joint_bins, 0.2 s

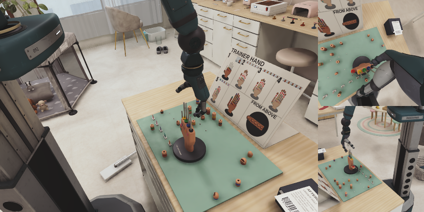R joints -9 63 97 20 54, 517 109 246, -43 42 -80, 57 -56 -60, 88, tips 15 -6 124, 21 96 127, 4 98 125. Torso joints 936. Base. Camera 465 -512 685, -7 81 -58, 99 0 -12

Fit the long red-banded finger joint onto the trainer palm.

128 116 135 133 128 231 128 128 128 128 128 128 128 128 128 128 128 128 128
